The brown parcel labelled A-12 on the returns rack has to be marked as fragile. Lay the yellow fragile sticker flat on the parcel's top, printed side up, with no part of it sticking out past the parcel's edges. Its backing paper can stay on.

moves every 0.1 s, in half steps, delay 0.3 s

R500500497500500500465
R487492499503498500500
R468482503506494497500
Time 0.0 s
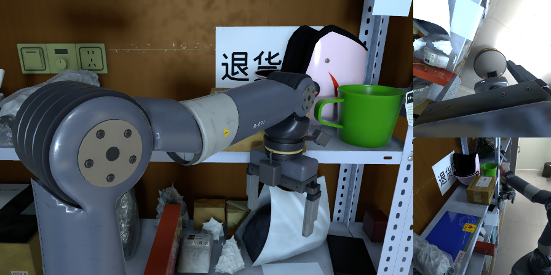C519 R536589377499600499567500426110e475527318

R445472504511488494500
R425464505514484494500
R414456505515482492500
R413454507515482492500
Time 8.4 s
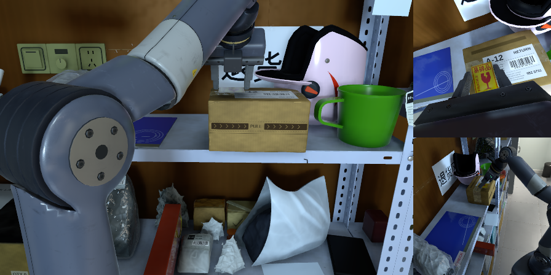C519 R516533416504577564600500494052e472527316

R501504499
R500506497
R499508499
R499508499
R501506499
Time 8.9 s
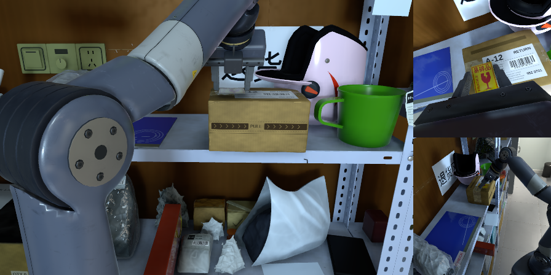C519 R517534416504577564600500494052e471527316

R501506499
R501508499
R501506499
R501498499
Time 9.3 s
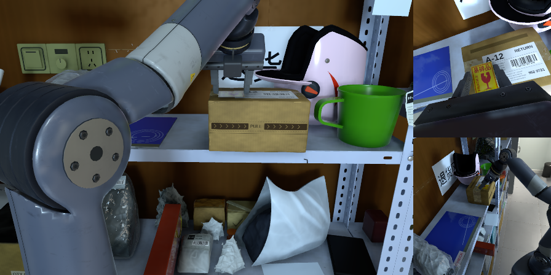C519 R516535416504577564600500494052e471527315

hold
hold
R500500497
hold
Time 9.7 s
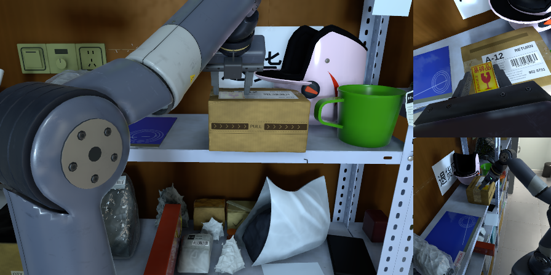C519 R516536417504577564600500494052e471527315

hold
R501500499500500500509
hold
hold
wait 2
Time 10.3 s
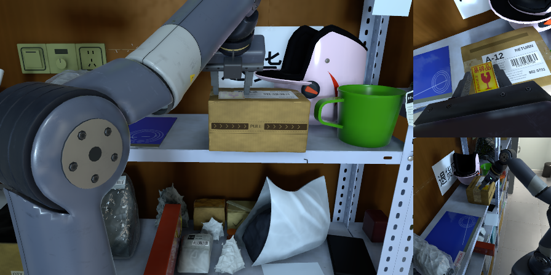C519 R516536416504577564600500494060e471527315

R500492497
R500482494500500500519
R501468482
R500460467
R498456449
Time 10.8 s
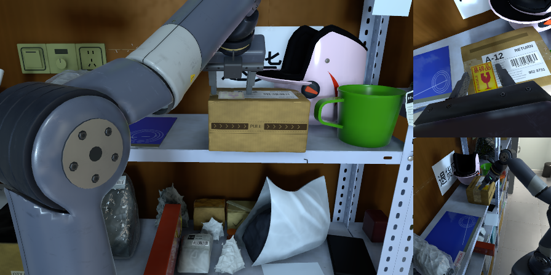C519 R516535416504577564600500494061e471527315

R494456435
R494456427
R495458428
R497468443
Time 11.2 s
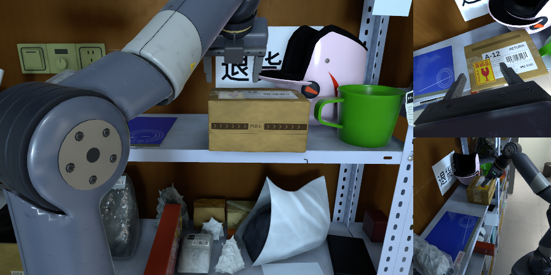C519 R516527410504577564600500494080e470526314

R498478460
R500488479
R500496492
hold
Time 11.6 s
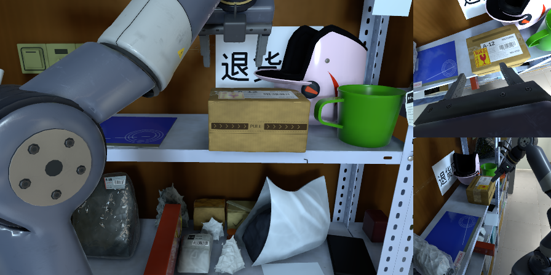C519 R515518394504576564600500494080e466526309

hold
hold
hold
hold
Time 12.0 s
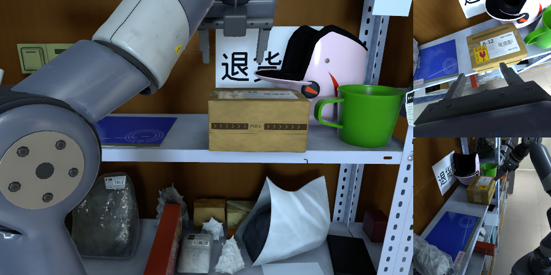C519 R515517393504577564600500494080e466526309

hold
hold
hold
hold
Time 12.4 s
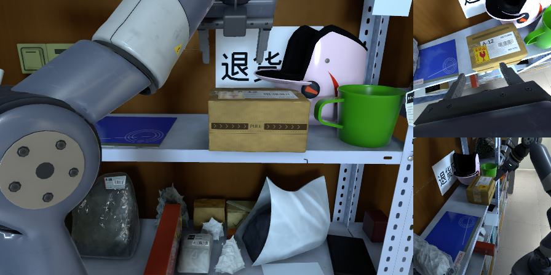C519 R515517393504577564600500494080e466526309

hold
hold
hold
hold
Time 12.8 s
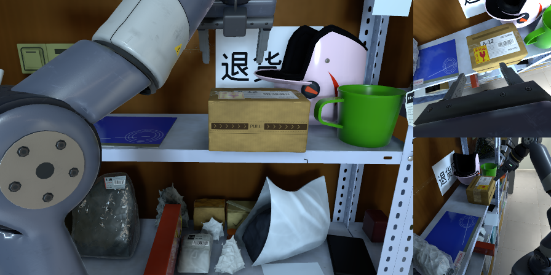C519 R515517393504577564600500494080e466526309

done
